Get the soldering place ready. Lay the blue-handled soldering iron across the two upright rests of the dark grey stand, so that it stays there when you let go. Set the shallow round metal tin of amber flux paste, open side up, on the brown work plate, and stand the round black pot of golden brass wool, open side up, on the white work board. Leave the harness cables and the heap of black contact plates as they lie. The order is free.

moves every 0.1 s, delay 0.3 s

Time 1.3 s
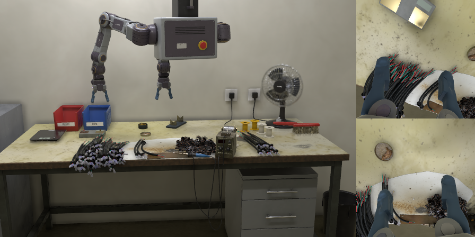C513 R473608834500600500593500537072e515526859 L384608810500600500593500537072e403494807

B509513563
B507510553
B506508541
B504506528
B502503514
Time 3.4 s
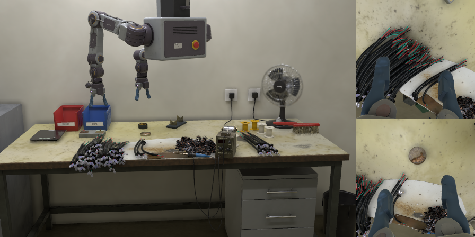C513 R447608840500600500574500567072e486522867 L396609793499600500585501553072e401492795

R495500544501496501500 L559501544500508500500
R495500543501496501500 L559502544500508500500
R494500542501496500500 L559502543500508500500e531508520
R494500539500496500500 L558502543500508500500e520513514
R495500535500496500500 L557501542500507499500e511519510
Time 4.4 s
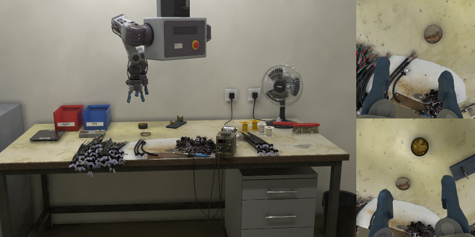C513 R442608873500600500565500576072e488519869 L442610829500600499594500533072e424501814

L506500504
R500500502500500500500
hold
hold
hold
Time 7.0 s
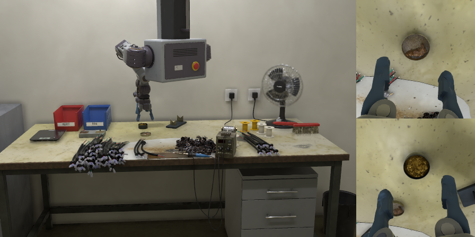C513 R442639877500600500564500577072e488552869 L450641835500600500596500530072e426536816

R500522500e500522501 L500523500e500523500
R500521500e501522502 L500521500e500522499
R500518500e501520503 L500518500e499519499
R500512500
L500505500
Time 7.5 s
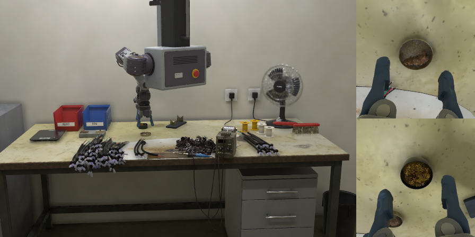C513 R442649877500600500564500577072e488562869 L450651835500600500596500530072e426545816

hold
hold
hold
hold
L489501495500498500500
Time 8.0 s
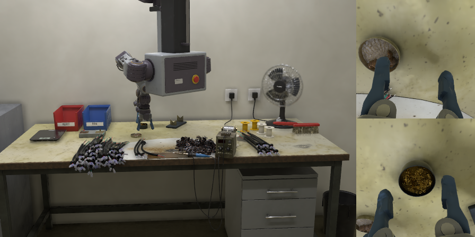C513 R442652877500600500564500577072e488565869 L450654835500600500596500530072e426548815

L476502489500495500500
L463502482500492500500
L457502478499491500500
L462502480499492500500
L470502485499493500500
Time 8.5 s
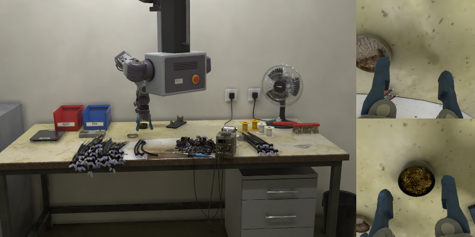C513 R442652877500600500564500577072e488565869 L446655833500600500595500532072e421548813

L482501491
hold
hold
hold
hold
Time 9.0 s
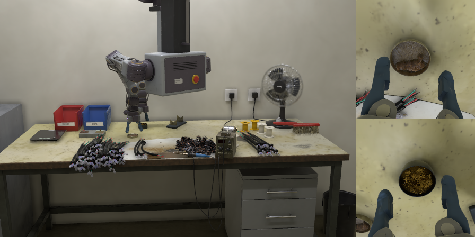C513 R442652877500600500564500577072e488565869 L433655826500600500591500542072e413546809

R501506501 L498505500
R502513502 L497509501
R502517502 L497512500
R501518501 L499513500
R500516500 L500512500
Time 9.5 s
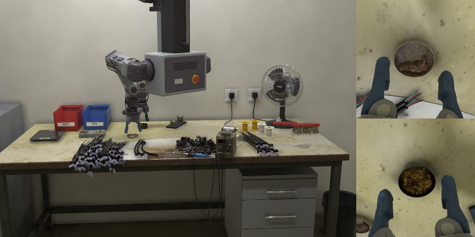C513 R442654877500600500564500577072e488566869 L432657826500600499591500542072e413547809

R500513500 L500510500
R500508500 L500506500
L500503500
R500502500
R500501500500500500460 L500500500500500500460
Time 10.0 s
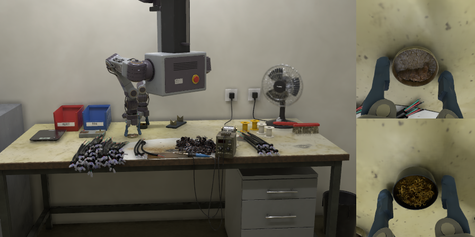C513 R442660877500600500564500577072e487570866 L432661826500600499591500542072e413551810

R500500500500500500460 L500500500500500500460
R500500500500500500460 L500500500500500500460
R500500500500500500460 L500500500500500500460
R500500500500500500490 L500500500500500500460
R500500500500500500490 L500500500500500500490
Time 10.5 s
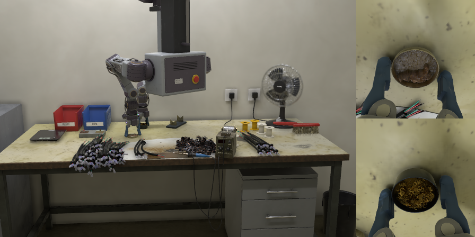C513 R442660878500600500564500577062e487571866 L432661826500600499591500542063e413551810

R500499500500500500490 L500498500500500500490
R500494500 L500488500500500500490
R500486500 L501475500
R500475500 L502458499
R500466500 L505447497500501500500
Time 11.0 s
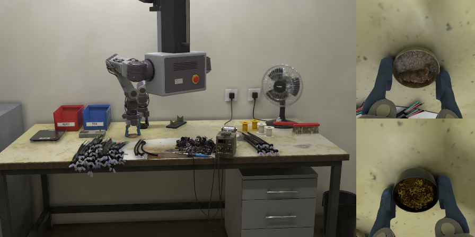C513 R442660877500600500564500577061e487570867 L432660826500600499591500542062e413551809

R500459499 L512447493500505500500
R502455497 L519455487500510501500e507461489
R505455491500499500500 L526466483499516501500
R508459485500498500500 L531475480499520500500
R511467479500497499500 L534482478499523500500
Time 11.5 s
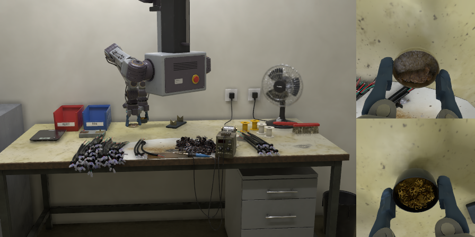C513 R442647877500600500564500577061e490560871 L435641824500600500593500538062e413534805

R512475477e510486507 L535486477500523500500
R512482477499498499500 L532489479500521500500
R510487480499498500500 L528491482500517500500
R507491485 L520494487499512500500
R505494490 L513496491499508500500
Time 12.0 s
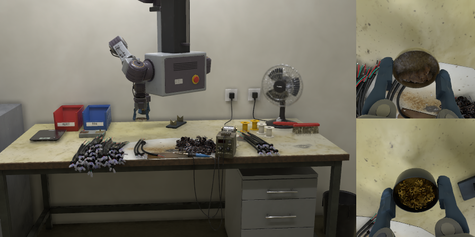C513 R446634869500600501561499579061e495551876 L448633816499600501600501509062e421526806

L507498496
hold
hold
hold
R500500500
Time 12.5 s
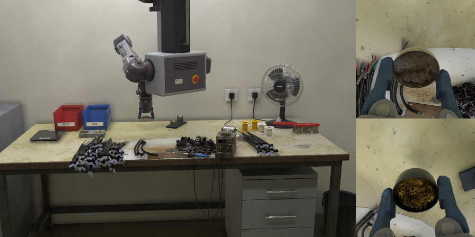C513 R448631865500600500560500580061e497550877 L454631812499600500600501497062e426525807

hold
B497501500
B490503500
B479506499
B468509499
B458513499
B449516500
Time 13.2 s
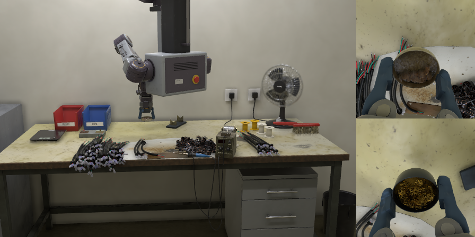C513 R450631862500600500560500580061e498550873 L455631809499600500600501497062e427525803

B442518500
B437519499
B435520499
B434520499
B435520499
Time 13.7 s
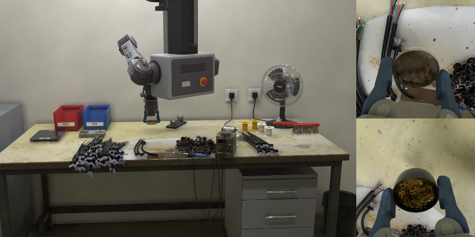C513 R461631836500600500561500580061e509550847 L466631783499600500600501497062e437525778

B437519499
B443517499
B450515499
B458513499
B468510500
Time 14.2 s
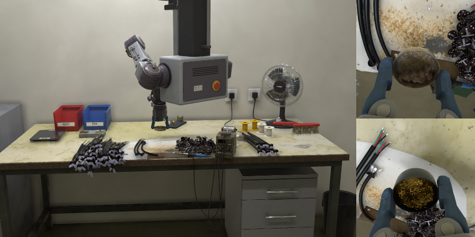C513 R474631803500600500561500579061e522550815 L479632750499600500600501496062e450525746

B479506500
B490503500
hold
hold
hold
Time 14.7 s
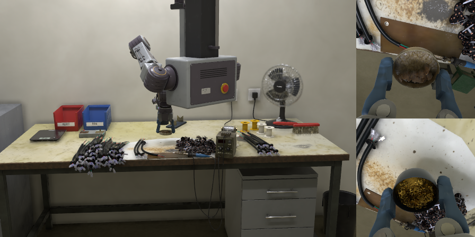C513 R480631789500600500561500579061e528550800 L485632736499600500600501496062e456525731

hold
hold
hold
R499509498 L501509502
R499520496 L502520504
R498534494 L503534507e504534518
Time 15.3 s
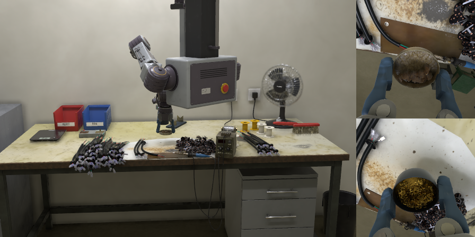C513 R479631789500600500561500579061e528550800 L485631736499600500600501496062e456525731

R498542493 L503542508e496546518
R498543493 L503542508e492550515
R498538494 L502537506e488547509
R499531496 L501531504
R499526498 L501526502
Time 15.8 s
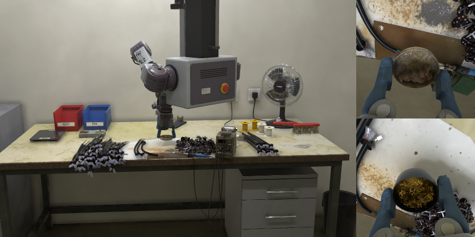C513 R479642788500600500561500579061e524558798 L486642738499600499600501496062e456538737

R499524499 L500523501e496527502
R500522499 L501522500e493528500
R500519499 L500519500
R500515500500500500511 L500516500500500500510
R500510500
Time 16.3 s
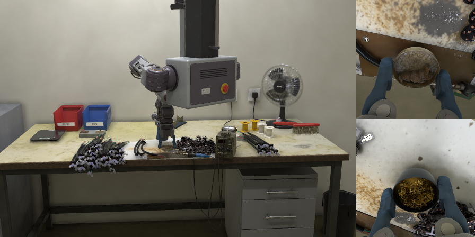C513 R478655786500600500561500579061e522566796 L486655740499600500600501496062e453552739

L500505500
hold
R500498500 L500499500
R500487500 L500491500
R500472501 L500481501
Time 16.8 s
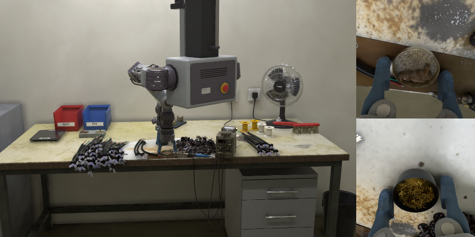C513 R478660786500600500561500579072e521568794 L486660740499600499600501496072e453556739

R503454502 L499467500
R509443506500499500492e517463518 L498456500
R522445513500493500500e529463523 L493450499500499500500
R536456521500486500485e540468526 L486449498500497500500
R549471528500481499500e549474527 L478455496500491500500
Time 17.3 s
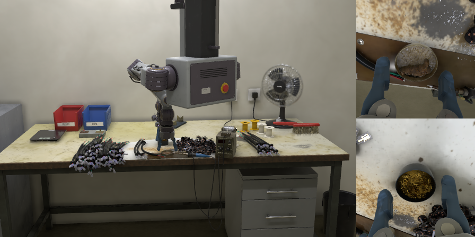C513 R479650786500600500561500579072e524560798 L486653740499600500600501496072e452548738

R558482533500478499490e556480525 L471462495500486500500
R563489535500477499500e561485522 L464469494500482500500
R565492536499477499488 L460473493499480500500
R566493536499477499500 L456475492499480500500
R566493536499477499489 L455477492499480500500
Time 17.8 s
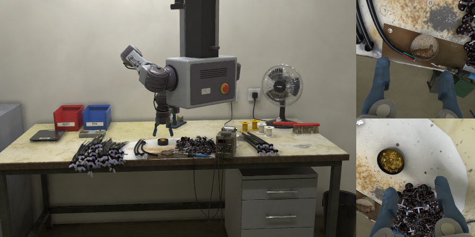C513 R495635796499600501543500590049e544549809 L478634739499600500600501506072e442532728

R564492535500477499500 L457478492500481500500e472486454
R562493534500478499492 L461480493500482500500
R554494529500481499500 L467483494500485500500
R544495524500484500500 L473486495500488500500
R530497516500489500500 L481490497500492500500
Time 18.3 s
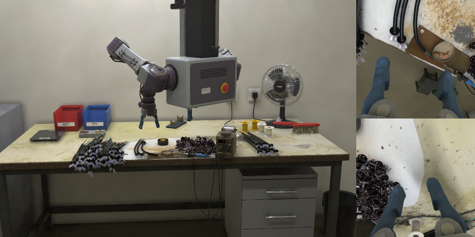C513 R521632811500600500511500599031e571545812 L461624736500600500594500533072e430525709

R519498511500493500500 L487494498499495500500
L493497499499497500500
hold
hold
hold
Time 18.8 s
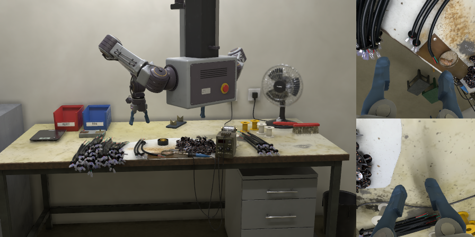C513 R536630819499600500493500600028e583544809 L452619734500600500589500546072e427523701

hold
B500502498
B498508494
L500500500 B495516487
B491526480
B489535473
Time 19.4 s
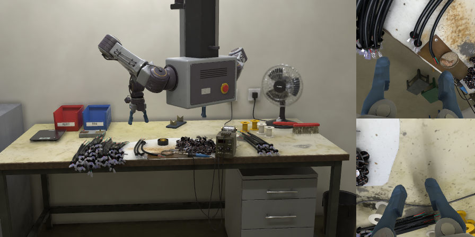C513 R537630819500600500493500600028e583544808 L451619734500600500588500547072e426522701

B487543467
B485550461
B483556456
B482561452
B482565450
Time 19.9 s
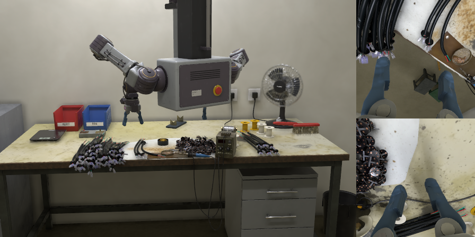C513 R537630802499600500503500600028e581544786 L443619725500600500593500537072e415522695

B481568447
B480570446
B480570445
B480569446
B481567448
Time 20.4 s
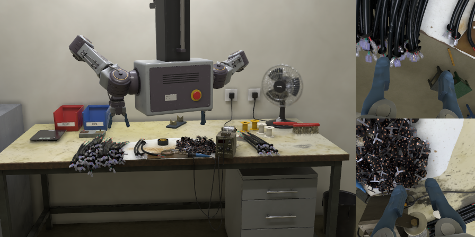C513 R532630770499600500522500598028e573544747 L426619713500600499598500520072e393522689

B482564451
B483559454
B484553458
B486546463
B488539469
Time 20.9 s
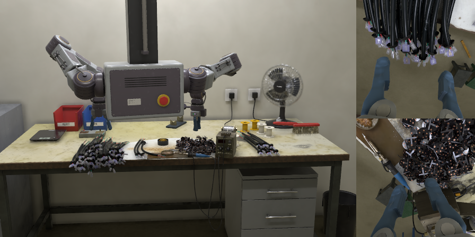C513 R522630741499600500539500592028e558544710 L407619704500600499600500501072e370522686

B490531476
B493523483
B496514489
hold
hold
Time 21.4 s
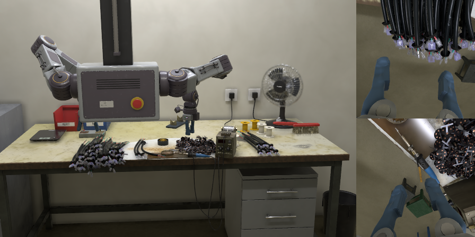C513 R514630725499600500548500587028e547544691 L395619700500600499600500491072e357522686

hold
hold
hold
hold
R501503501502497499500
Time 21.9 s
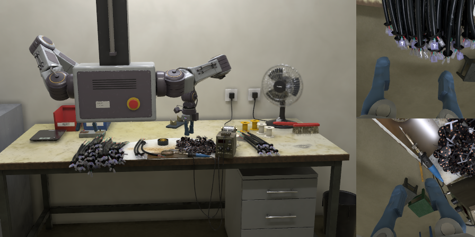C513 R513630724500600500549500587028e546544690 L395619700500600500600500490072e356522687

R501507501503493499500
R502512502506487498500
R502516502508483497500
R503518503510481497500
R503519503510480497500
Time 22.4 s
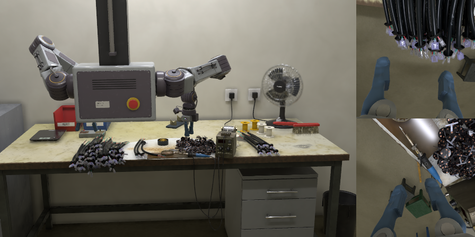C513 R514632724500600503543497590028e546545690 L395619700500600500600500490072e356522687

R503518504510480497500
R503518504509481497500
R502522504507486497500
R502527505
R501528505
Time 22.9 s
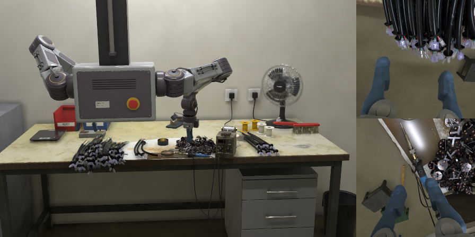C513 R515640726502599517517483597028e548548689 L395619700500600500600500490072e356522687

R501524505501499500500
R500515503
hold
hold
R500501500
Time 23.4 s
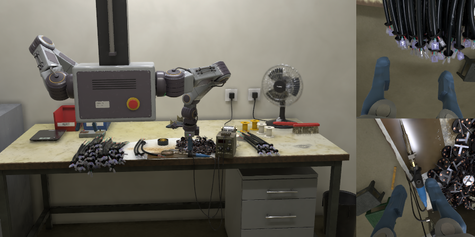C513 R515650728502598520509480597028e545553692 L395619700500600500600500490072e356522687

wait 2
R500508503
R500515506501500500500
R500521507e494514507
R500521506
R500519505
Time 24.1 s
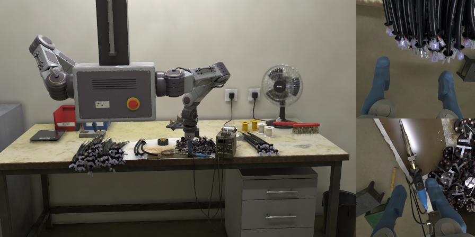C513 R515651728502598520509480597028e544554693 L395619700500600500600500490072e356522687

R500515504
R500510503
hold
hold
R500501500500499500472
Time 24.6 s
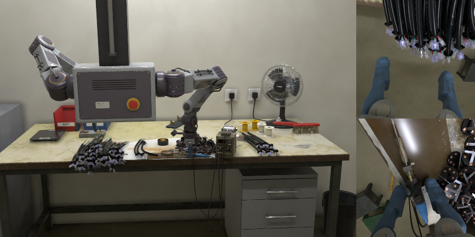C513 R515659731502598521509479597028e542559696 L395619700500600500600500490072e356523686

hold
hold
R500500500500500500500
hold
hold
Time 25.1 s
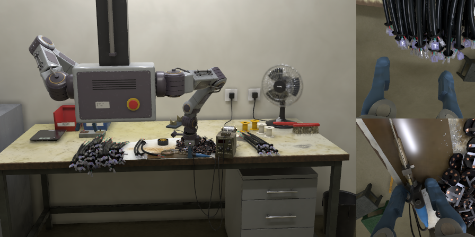C513 R515660731502598521509479597027e542559696 L395619700500600500600500490072e356523686

hold
R500500501e493492507
Re483484514
Re474477521
Re467474523
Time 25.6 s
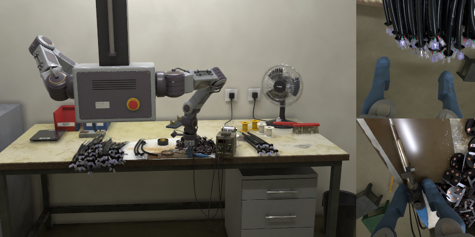C513 R515660731502598521509479597019e541559696 L395619700500600499600500490072e356523686

Re461476524
R500500501e457479523
Re452483522
Re449487520
Re446493518
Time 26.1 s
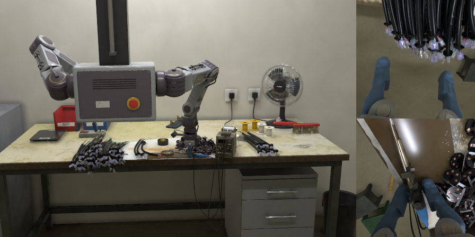C513 R515660731501598521509479597019e529549705 L395619700500600499600500490072e356523687

Re445498515
Re443503512
Re443511509
Re442515505
R500499500e448519502
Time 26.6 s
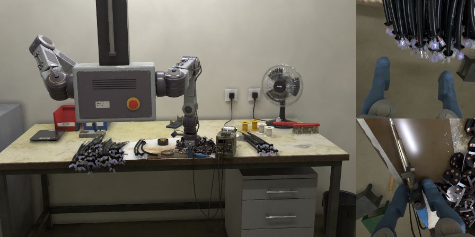C513 R515660731501598521509479597019e508546712 L395619700500600500600500490072e356522687

R500489498e462507499
R500476495e475487496
R501462493
R503453491499501500500
R507451489497505501500
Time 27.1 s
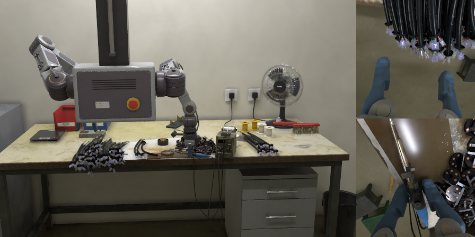C513 R515658730502598521509479597019e489549712 L395619700500600500600500490072e356522687

R511453489495511502500
R516456490493516503500
R519458490492520503500
R521458491491521504500
R522458491490522504500
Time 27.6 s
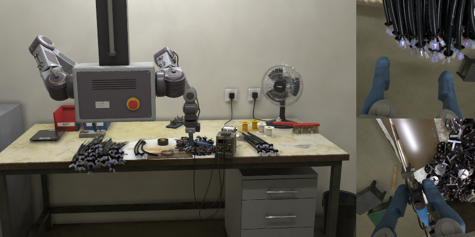C513 R517640727503598518516481597018e487533708 L395619700500600500600500490072e356523686

R522457491490522504500
R522455492490523503500
R523452493493523503500
R523448494495524502500
R523444495498524501500
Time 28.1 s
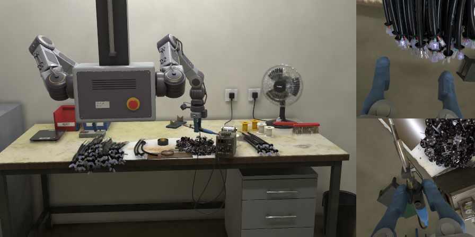C513 R526622723501600506545494589018e492519701 L395619700500600500600500490072e356523686

R523441496498524500500
R522439497499524500500e504475473
R522438497499524501500e505478474
R522438498499524501500e508479473
R522438498499524501500
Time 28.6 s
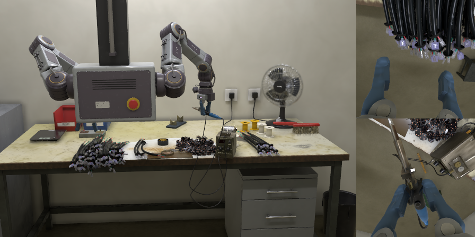C513 R535600721500600501572499569018e496507690 L395619700500600500600500490072e356523686

R521440498499524500500
R520443498500523500500
R517451498500519500500
R514460498500516501500
R510473499499511501500
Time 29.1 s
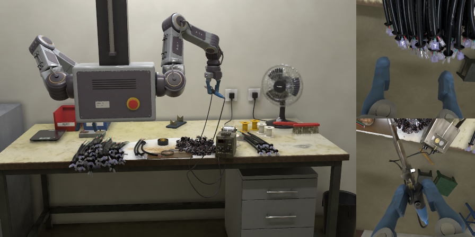C513 R544575720500600501591500541018e500499679 L395619700500600500600500490072e356523686

R506483499499507500500
R503492500
R501497500500501500500
hold
hold
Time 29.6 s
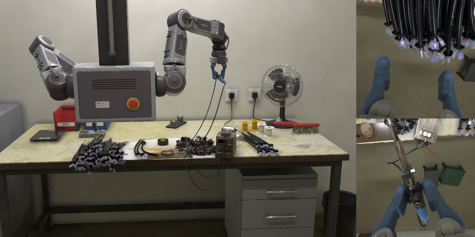C513 R548561720500600500597500524018e504497674 L395619700500600500600500490072e356522686

hold
R500499500
hold
hold
hold
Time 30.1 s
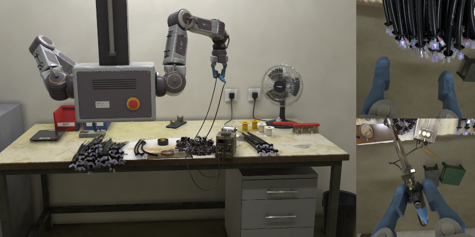C513 R549561720500600501597500523018e504497673 L395619700500600500600500490072e356522687

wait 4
R500498500 L500498500
R500494500e500495501 L500494500e500494500
R500489500e500489501 L500489500e500489500
R500484500e500483501 L500484500e500484501
R500479500e500479501 L500480500e500480501
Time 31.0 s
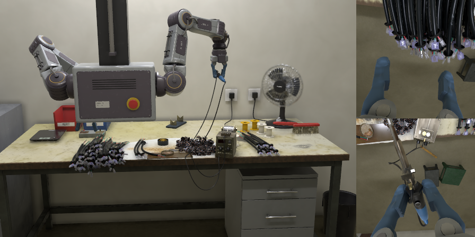C513 R548560720500600500597500523018e505496673 L395619700500600500600500490072e356522686

R500475500e500475500 L500475500e500475500
R500470500e500473499 L500471500e500471499
R500466500e501471497 L500466500e499468496
R500467500e501472498 L500468500e500470498
R501470500e501472499 L500471500e500471499
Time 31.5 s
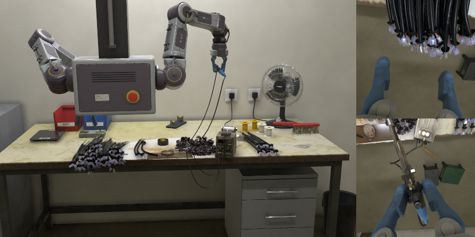C513 R548552720500600501597500523018e504488673 L395610700500600500600500490072e356513686

R501471500e501472500 L501472500e500472500
R500471500e500472500 L501472500e500472500
R500472500e500472500 L500472500e500473500
R500473500e500472500 L500473500e500473500
R500472500e500472500 L500472500e500472500
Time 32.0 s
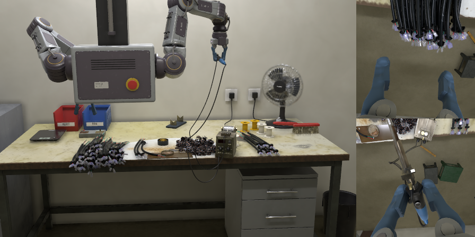C513 R549539720500600501597500523018e505476673 L395597700500600500600500490072e356501686

R500472500e500472500 L500473500e500472500
R500471500e500472500 L500471500e500472500
R500472500e500472500 L500473500e500472500
R500473500e500472501 L500473500e500473501
R500472500e500472500 L500473500e501472500
